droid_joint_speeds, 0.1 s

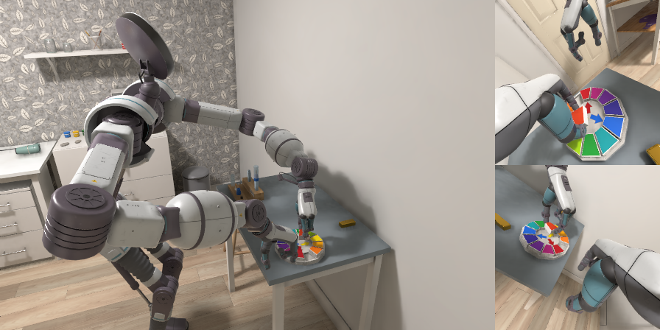R joints 102 87 -101 125 51 -38 39, 565 -390 104, 0 0 -100, 96 29 0, 46, tips 21 13 153, 21 103 155, 9 54 93. L joints 99 17 -93 85 91 -47 -24, 684 -188 72, -2 1 -100, -6 100 1, 21, tips 21 -28 153, 23 -85 154, 9 -55 79. Torso joints 461. Base. Camera 440 -1241 828, 3 92 -40, 100 -4 -3

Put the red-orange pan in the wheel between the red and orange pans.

[0.00, 0.00, 0.00, 0.00, 0.00, -0.01, 0.01, 0.61, 0.000, 0.000, 0.000, 0.000, 0.000, 0.000, 0.000, 0.000, 0.000, 0.02, -0.35, -0.07, -0.17, -0.60, 0.08, 1.02, 0.95, 0.000, 0.000, 0.000, 0.000, 0.000, 0.000, 0.000, 0.000, 0.000, -0.001, 0.000, 0.000, 0.00]
